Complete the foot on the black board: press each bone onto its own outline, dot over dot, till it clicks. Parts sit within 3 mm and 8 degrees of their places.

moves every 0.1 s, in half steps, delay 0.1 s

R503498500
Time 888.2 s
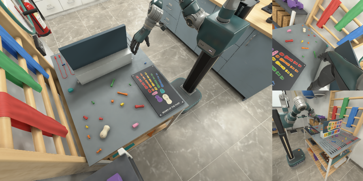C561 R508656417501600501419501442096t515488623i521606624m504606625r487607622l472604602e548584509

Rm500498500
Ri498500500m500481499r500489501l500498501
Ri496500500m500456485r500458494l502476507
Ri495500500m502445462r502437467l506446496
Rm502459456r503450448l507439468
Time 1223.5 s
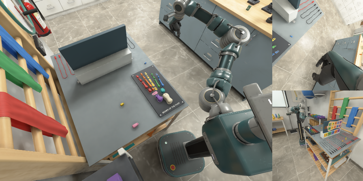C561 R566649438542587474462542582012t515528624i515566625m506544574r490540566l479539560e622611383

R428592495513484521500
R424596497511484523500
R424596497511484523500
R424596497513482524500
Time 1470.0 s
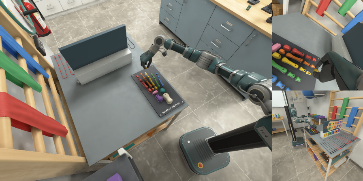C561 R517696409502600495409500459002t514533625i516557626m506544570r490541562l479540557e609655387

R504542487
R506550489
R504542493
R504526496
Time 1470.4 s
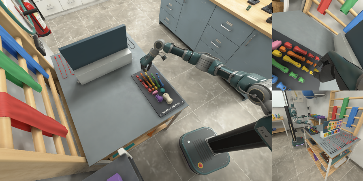C561 R517704407502600494409500459002t514533625i516557626m506544570r490541562l479540557e610659385

hold
hold
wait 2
R503504497501498499500
R503508497504498499500
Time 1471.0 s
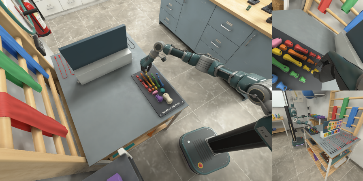C561 R518707407502600494409500459002t514533625i516557626m506544570r490541562l479540557e610660385

R504510499
R504510499
R503510497
R501508499
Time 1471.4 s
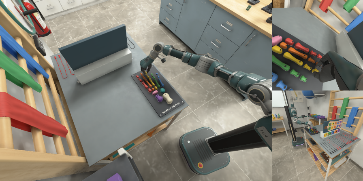C561 R518709407503600496409501458002t514533625i516557626m506544570r490541562l479540557e609661384

R503506500
R504504499
R503502497
hold
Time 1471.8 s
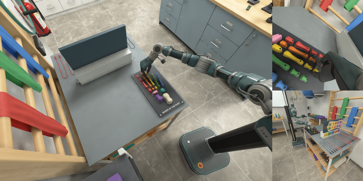C561 R517711407503600496409501458002t515533625i516557626m506544570r490541562l479540557e609661384

hold
hold
Rt499502499i500499499
Rt500499500i500500501
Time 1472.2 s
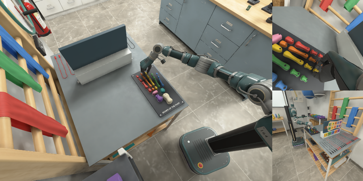C561 R517711407503600496409501458002t515533625i516557626m506544570r490541562l479540557e608661383

Ri500501500
Rt500498500i500502500
Rt500498500i500502499
Rt500497500i499503500
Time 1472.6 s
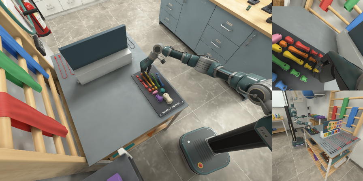C561 R517711407503600496409501458004t515531625i516558626m506544570r490541562l479540557e608661383

Ri499505500m500500502r500500501l500500501
Rt500500499r500500502l500500502
Rm500500502
Ri500501500m500500502r500500502
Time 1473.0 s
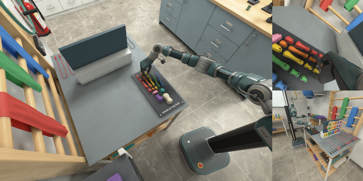C561 R517711407503600496409501458009t515529625i515562626m506544572r490541563l479540558e609661383

R504494499t500501500l500499501
R504490499r500499501
R503484497m500500501r500499501
R503482497
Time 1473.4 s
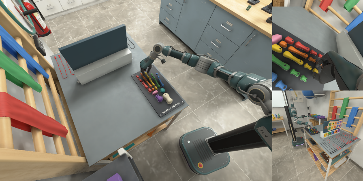C561 R517710407503600496409501458008t515530625i515563626m506544574r490540566l478539559e609661384

R504486501501500501500t500505500i500494500
R503494506507500504500
R503498506508500506500t500505500i501494500
Rt500505500i501494500
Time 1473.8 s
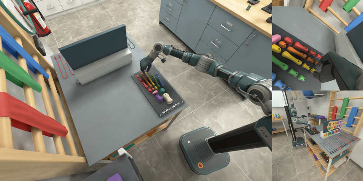C561 R517708409501600499409501458001t515534625i516558626m506544574r490540566l478539559e610661384

R503498500t500505500i501494500
Rt500505500i501494500
Rt500505500
Rt501504498i501494498m500500499
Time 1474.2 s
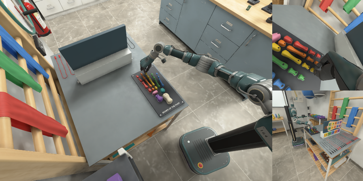C561 R517709409500600500409500458000t515539625i517552626m506544574r490540566l478539559e610661384

R504502499t501505498m500500497r500501498l501500498
R504506499r500500497
R503514497t500504499m500500497l501500497
R503524497m500500497r500500497l500501498
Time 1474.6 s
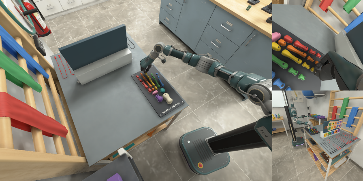C561 R517709409500600500409500458000t515540624i517551625m506544572r490540564l479539558e610661384

R506534497t501508497i501492497
R507544499t501509497i501493498m500500498l500501499
R507548499t501510497i501492497m500500498r499501498l500501498
R507548499t501511497i501492497m500500498
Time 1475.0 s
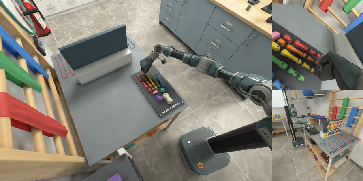C561 R517710409498600500409498458000t515540624i517548624m507544569r490540561l479540555e609662383

Rt501512496i501491496m500500497r500501498l500501498
Rt502513496i502490496r500501498l500500498
Rt502514495i502489495m500501498r500501498l500500498
R509538497
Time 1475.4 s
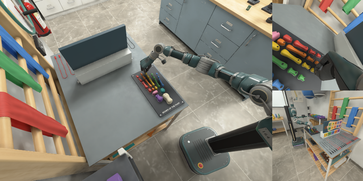C561 R516710409498600500409498458000t514541624i517547624m507544566r490542559l478541553e608662383

R509520497i502489495m500501498r500501498l500501499
R507494496500500497500t502510496i501491496m500500499r500500499
R507462493500502503500t501497499i499505500m500499503r500500502l501499502
R509428480500502508500t501482501i498520501m500500506r500498507l501497505e535490519
